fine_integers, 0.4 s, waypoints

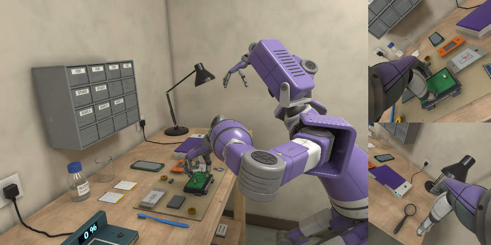R 377 -423 313, 0 0 -100, 100 0 0, 96, tips 15 -12 123, 21 106 124, 4 106 125, -13 107 122. L 467 175 61, 0 1 -100, -100 10 0, 47, tips 15 -19 124, 23 -80 126, 6 -82 125, -10 -40 60. Base. Camera 248 986 497, 30 -92 -26, -96 -29 -8
37680,-42303,31290,22214,22213,0,9600,1493,-1201,12307,2112,10563,12425,394,10631,12533,-1255,10666,12163,46702,17467,6093,-21065,23258,117,4696,1542,-1902,12418,2340,-7999,12552,613,-8196,12498,-1024,-4048,6049,0,0,0

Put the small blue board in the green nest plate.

37686,-42309,31272,22216,22217,-4,9600,1492,-1200,12307,2112,10562,12425,393,10631,12533,-1256,10666,12164,46749,17458,9711,-21083,23282,-19,6589,1535,-664,12451,2340,-8750,12556,616,-8729,12537,-1025,-4049,6593,2,20,0
